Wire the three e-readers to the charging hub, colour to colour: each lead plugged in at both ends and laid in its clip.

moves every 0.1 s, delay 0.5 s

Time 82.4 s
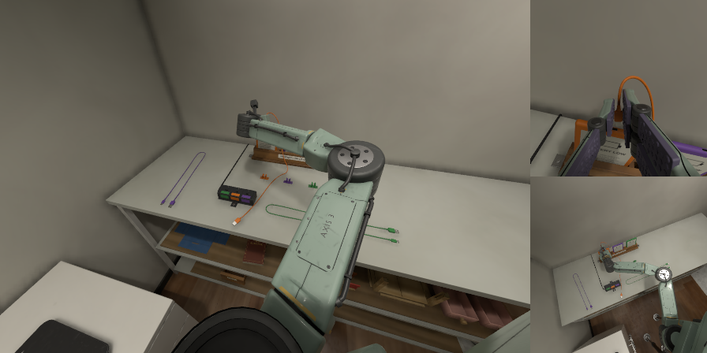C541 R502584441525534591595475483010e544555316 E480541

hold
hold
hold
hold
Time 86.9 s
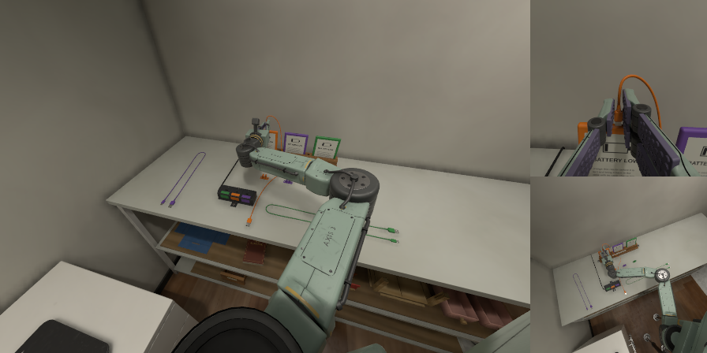C541 R502588438527500596596495473010e549572317 E480541

R501512501497500501500
R501515502495500502500
R501517502492500502500
hold
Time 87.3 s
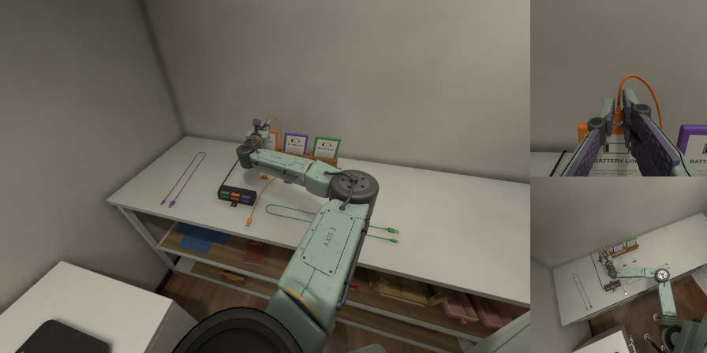C541 R502588438527499596596498473010e549573317 E480541

hold
hold
R500508500499500500500
R500502499502500499518
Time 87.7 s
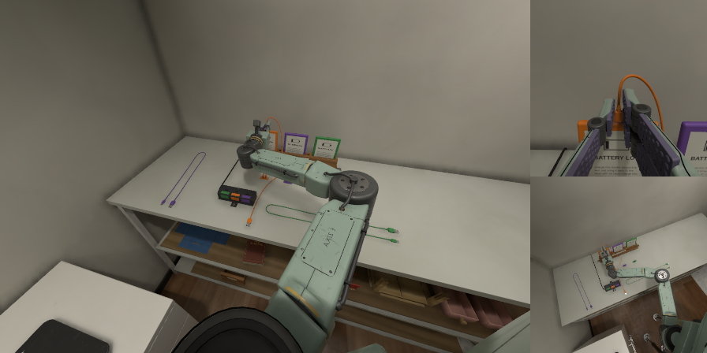C541 R502589439527501596596498473010e549574317 E480541

R500500500502500499500
hold
hold
hold
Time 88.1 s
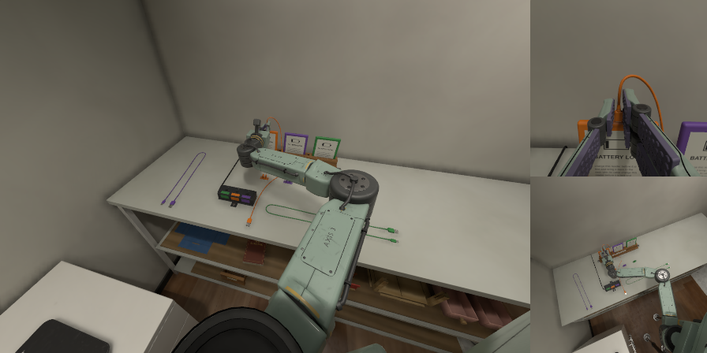C541 R502589439527502596596498473010e549573317 E480541

hold
R500499498
R498493490
R495487478498500501500
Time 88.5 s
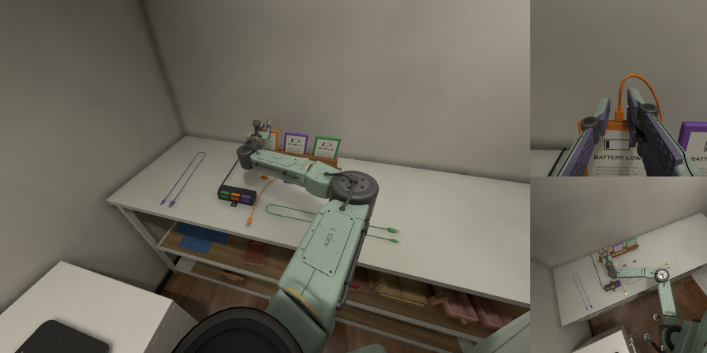C541 R502589438527499596596498473026e549574316 E480541

R490488458486501505500e513471485
R487495440474501508500
R486505430467500509500
R487515428464499509500
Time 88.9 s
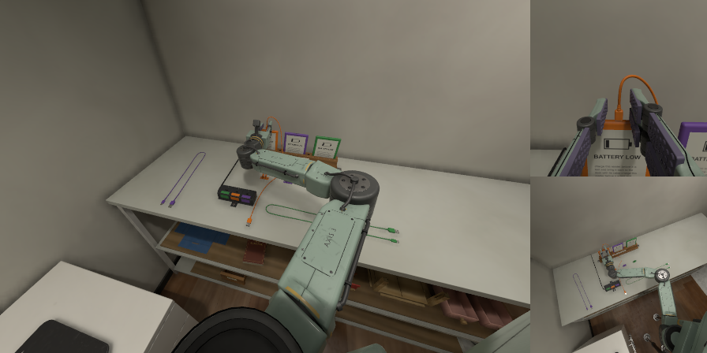C541 R502588437527500596596498473028e549574316 E480541

R488522429464500509500
R489525430464500509500
R489529430464500510500e507497491
R490532431464500510500e506503494
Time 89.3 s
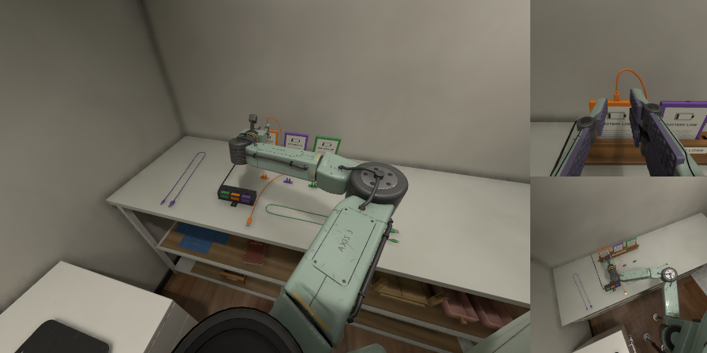C541 R498585418526524593596499473028e554564311 E480541

R490534433464500509500e506511498
R491535434464500509500e506518500
R492537438465500510500e505523501
R493537444468500509500
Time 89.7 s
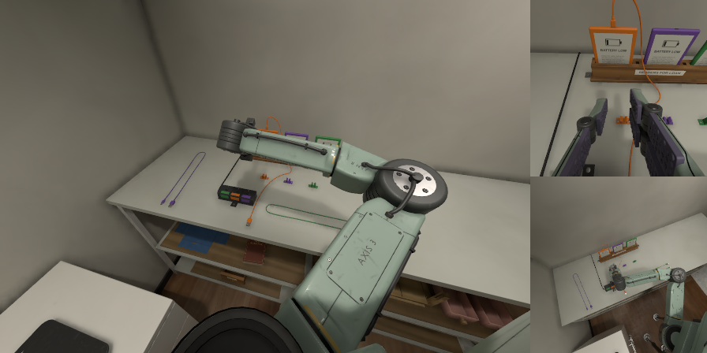C541 R493593389519568570597498475028e560557303 E480541

R495532458475500506500
R496525473484500504500
R498515487492500502500
R499506496
